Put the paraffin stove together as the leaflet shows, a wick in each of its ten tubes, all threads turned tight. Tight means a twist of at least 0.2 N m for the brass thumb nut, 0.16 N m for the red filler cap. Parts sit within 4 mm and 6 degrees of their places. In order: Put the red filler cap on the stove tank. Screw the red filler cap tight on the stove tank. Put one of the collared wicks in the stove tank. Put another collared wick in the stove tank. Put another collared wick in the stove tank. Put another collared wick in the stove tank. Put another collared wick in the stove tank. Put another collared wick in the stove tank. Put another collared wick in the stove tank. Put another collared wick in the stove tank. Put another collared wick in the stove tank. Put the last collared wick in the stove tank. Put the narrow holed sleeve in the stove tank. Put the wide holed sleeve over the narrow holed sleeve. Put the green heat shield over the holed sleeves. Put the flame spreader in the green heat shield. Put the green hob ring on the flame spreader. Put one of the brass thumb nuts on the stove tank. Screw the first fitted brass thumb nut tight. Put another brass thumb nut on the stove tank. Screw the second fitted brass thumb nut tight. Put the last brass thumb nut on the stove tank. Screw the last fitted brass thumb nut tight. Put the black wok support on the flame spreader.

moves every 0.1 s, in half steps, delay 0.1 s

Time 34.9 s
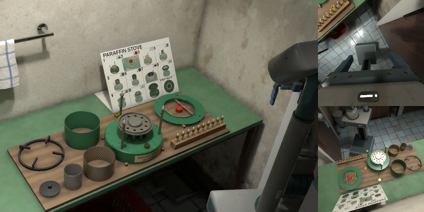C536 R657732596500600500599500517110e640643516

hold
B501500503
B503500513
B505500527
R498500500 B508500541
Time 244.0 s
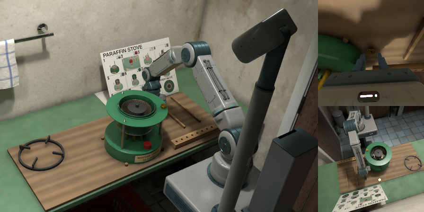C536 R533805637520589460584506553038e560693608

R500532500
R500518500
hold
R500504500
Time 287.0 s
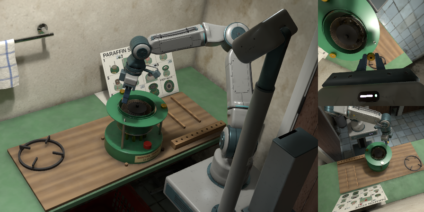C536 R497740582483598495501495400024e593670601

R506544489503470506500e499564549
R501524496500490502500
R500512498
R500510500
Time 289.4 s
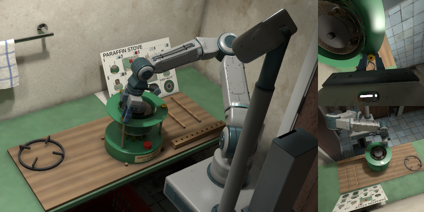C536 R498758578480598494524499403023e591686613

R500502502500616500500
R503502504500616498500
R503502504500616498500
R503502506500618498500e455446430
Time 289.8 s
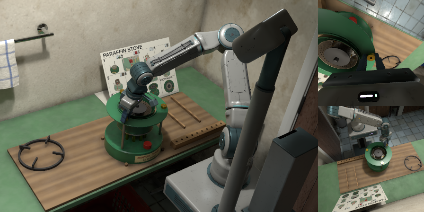C536 R498758578482598510447499415023e587670601

R503502506498618498500
R505502505497618496500
R505500505495618497500
R505500505491616497500e466492473
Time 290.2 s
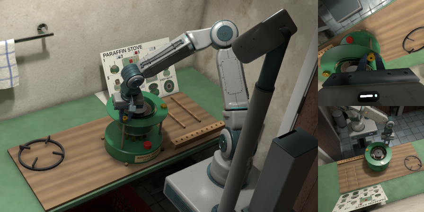C536 R498758578496598518401499483023e578661588

R507500505490616501500
R507502505490618503500
R507502505492618503500e491492483
R507500505493616505500
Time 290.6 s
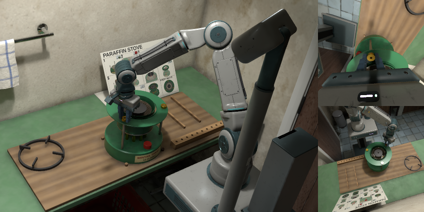C536 R498758578506599509421499562024e572659582

R507500503493616507500
R507500503495618509500
R507500503499618508500
R507500503501616506500e503480463
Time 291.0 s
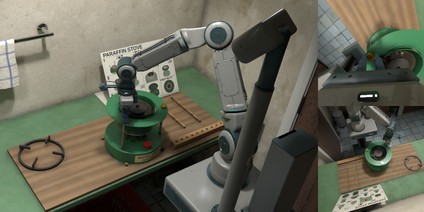C536 R498758578503600499494501600024e572656577

R507500503501616504500
R505500503500616502500
R505500503502618500500
R505500503500618500500
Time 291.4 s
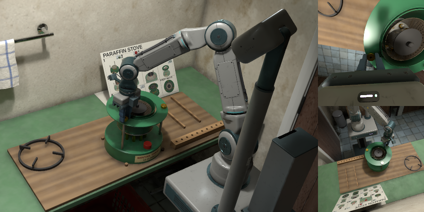C536 R498758578499600499569501572023e572652569

R505500503500616498500e492492475
R505500503500616498500
R505500503500616498500
R505500503500618498500
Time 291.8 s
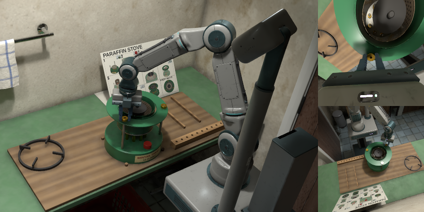C536 R498758578499600499600501496023e570651563

R505500505500618498500
R505500505500616498500
R505500505500616498500e494498485
R505500505500610498500
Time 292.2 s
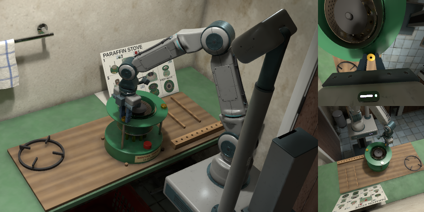C536 R497758578499600499564500424023e568650558

R505500505500570500500
R505500505502528500500
hold
hold
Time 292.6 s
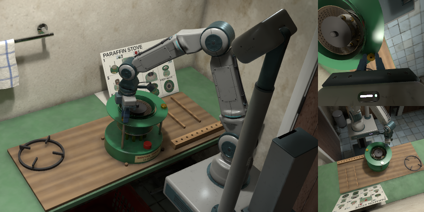C536 R498758578499600499527500404023e567649556

R505500505500500498509
hold
hold
hold
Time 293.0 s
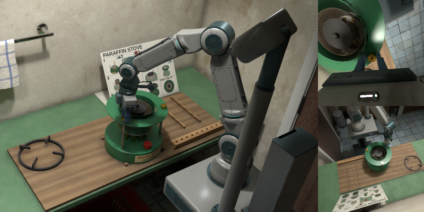C536 R498758579499600499527499404032e567649556

R498500498502490500500
R500500498500452500500
R500500498500410500500
R500500500500388500500
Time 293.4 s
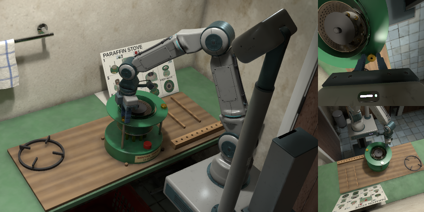C536 R498758578500600499548499412032e567649557

R500500500500384500500
R500500500500384500500e512504527
R502500500500384500500
R502500502500386500500
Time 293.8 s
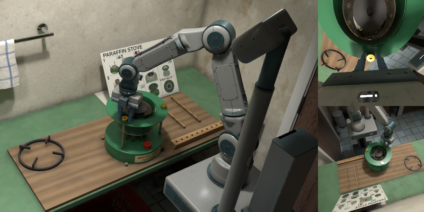C536 R498758578500600499597500476032e569650561

R500500500500386500500
R500500500500384500500
R500500500500384500500e513508532
R502500500500384502500
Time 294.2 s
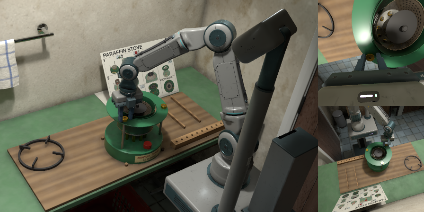C536 R498758578500600500583500556032e571651566

R500500500500384502500
R500500500500384500500
R500500500500384500500e510516541
R500500500500384500500
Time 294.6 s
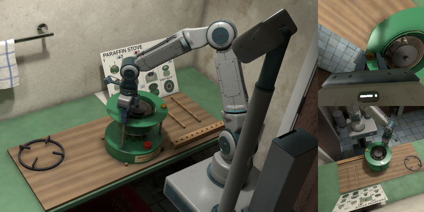C536 R498758578500600499514501599032e573653573

R500500500500384500500
R500500500502384500500e513524545
R500500500502384502500
R502500500500384500500
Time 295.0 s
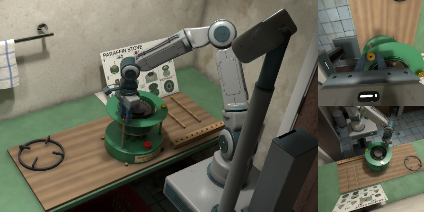C536 R498758578500600500435500576032e576658582

R500500500500384500500
R498502500500386500500e510540555
R500502500500386500500
R500500500500384500500
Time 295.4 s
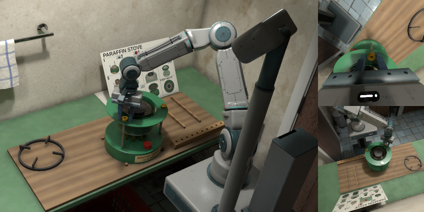C536 R498758578500600499400500504032e578664592

R500500498500384502500
R500500498500384502500e505548548
R502500500500384500500
R500500502500384500500
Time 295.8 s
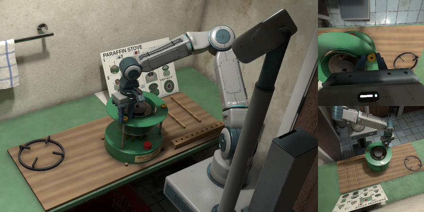C536 R498758578499600499431499428032e580674602

R500502500500384500500e498552539
R500500498502384502500
R500500500500392502500
R500500500500432500500
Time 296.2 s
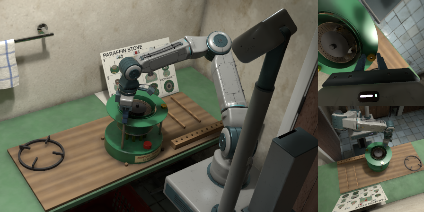C536 R498758578499600500507500400032e579684610

R500500500500474500500
hold
R502500498500500500500
R500500500500500500489
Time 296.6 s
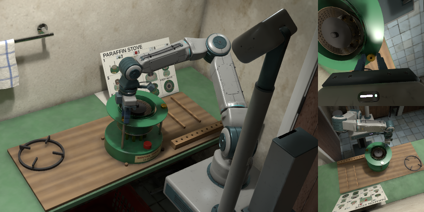C536 R498758578499600499527500404032e579687612

hold
hold
hold
R500500500500508500500e498502500
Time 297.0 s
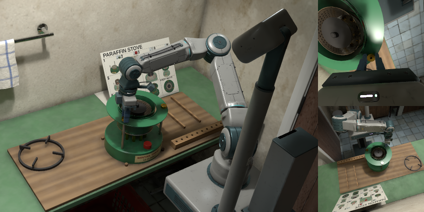C536 R498758578499600499527500404023e579687612

R500500500500548500500e501486492
R500500500500590498500
R500500502500612498500
R500500502500616500500
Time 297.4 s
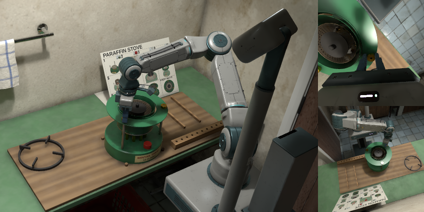C536 R498758578500600499485499401024e579684610

R500500502500616500500e503452463
R501500504500616500500
R501500504500616498500
R503500504500616498500
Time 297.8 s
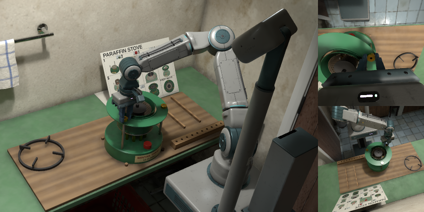C536 R498758578499600499417499444024e579674602

R503500506500618498500e495456452
R503500506502618498497
R505500505502616498500
R505500505502616498500e492464449
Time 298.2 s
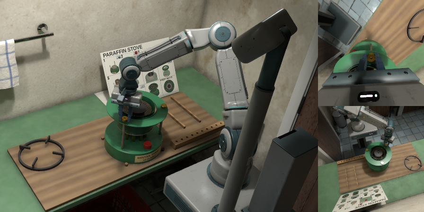C536 R497758578499600499403500525024e578665592

R505500505500616498500
R507500505500616498500
R507500505502618498500
R507500505501618496500e487478455
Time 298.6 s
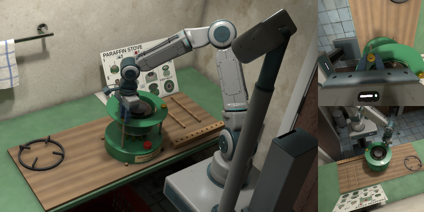C536 R497758578498600499453500588023e576658582

R509500505499616496500
R509498505500616498500
R509498503500616498500
R509498503500616498500
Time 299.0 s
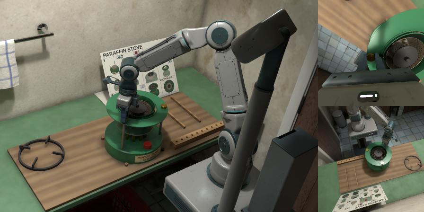C536 R497758578499600500534501594023e573654573

R507498503500616498500
R507498503500618498500e490492475
R507498503498618498500
R507498503498616498500
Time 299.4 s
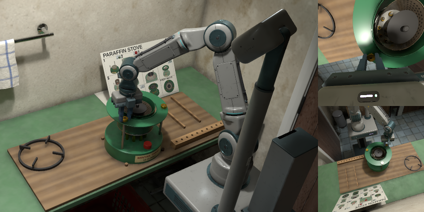C536 R497759578499600500593501537023e571651566

R506498501500616498500
R504498501500616498500
R504498501500616498500
R504498501500616498500
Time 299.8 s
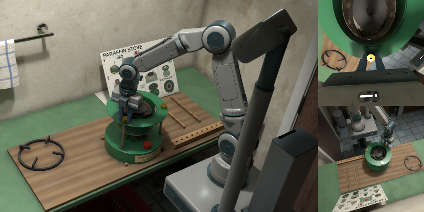C536 R498759578499600499590500456023e569650561

R505498503500616500500
R503498504500610500500e496498486
R503498504500570500500
R503498504500528498500
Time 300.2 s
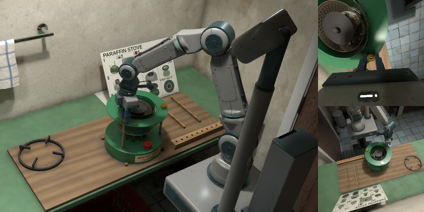C536 R498759578499600499532500405023e567649556

hold
hold
R503498504500498500509
hold
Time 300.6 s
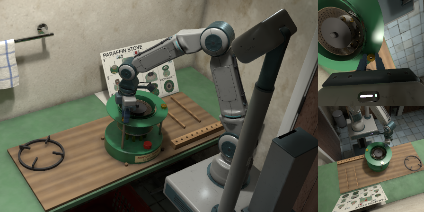C536 R498759578500600499527499404026e567650556

R502500502500492500500
R500500500500454500500
R500500500500410500500
R500500500500388500500
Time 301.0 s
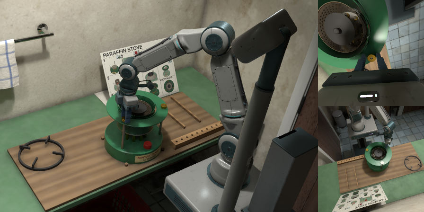C536 R498758578500600499547499412032e567649557

R500500500500384500500
R500500500500384500500
R500500500500384502500
R500502500500384502500e512506528
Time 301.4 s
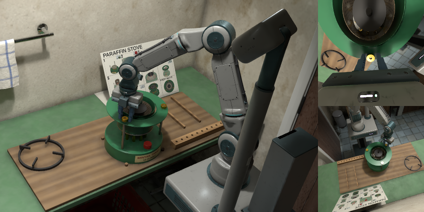C536 R498758579500600499597500476032e569650561

R500500500500384500500
R500500500502384500500
R500500500500384500500
R502500498500384500500e511510535
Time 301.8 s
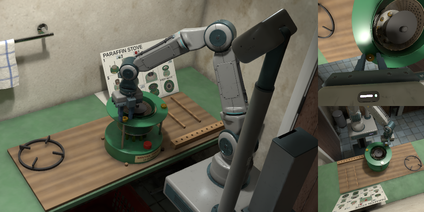C536 R498758578499600500583501556032e571651566

R500500500500384500500
R500500500500384500500
R500500500500384500500
R500500500500384500500e512518543
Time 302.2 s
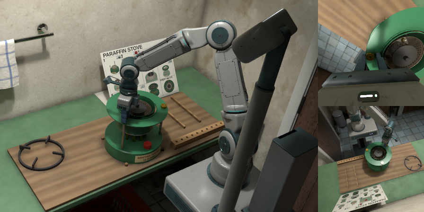C536 R498758578500600499514501599032e573654573

R500502500500384502500
R500500500500384502500
R502500500502384500500e513526547
R500500500502384500500
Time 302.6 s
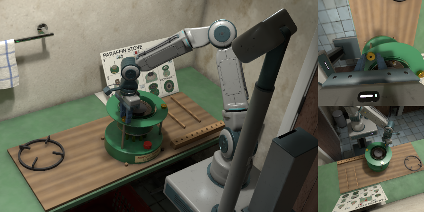C536 R498758578499600499435500576032e576658582

R500502500500386500500
R500500500500386500500
R500500500500384500500e510542553
R500500500500384500500
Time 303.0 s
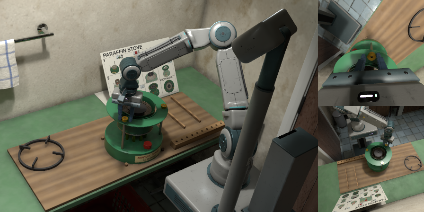C536 R498758578500600500400500504032e578664592

R500502500500384500500
R500500498500384502500
R500500498500384502500e503552546
R500500500500384500500
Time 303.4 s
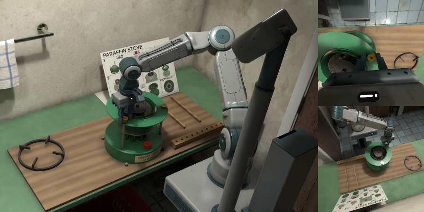C536 R498758578499600500431499428032e579673602

R500502500500384500500
R500500500500384500500
R502500500500392500500e497548531
R500500500500432500500
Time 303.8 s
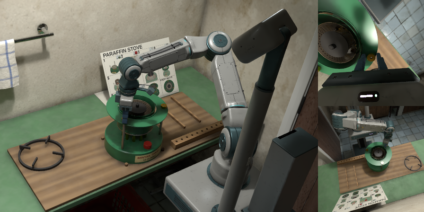C536 R498758578500600499507499400032e579684610

R500502500500474500500
R500500498
hold
R500500500500500500489
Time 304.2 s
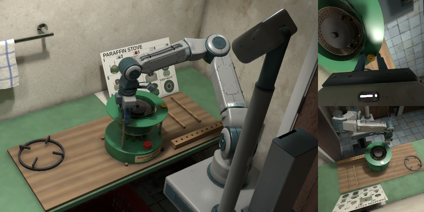C536 R498758578500600499527499404032e579688613

hold
hold
hold
R500500500500508500500
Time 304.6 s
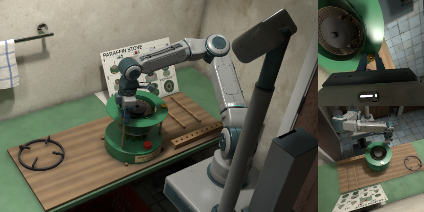C536 R498758578500600499527499404023e579688612

R500500500500546500500
R500500500500590500500e505462477
R500500502500612500500
R500500502500616500500
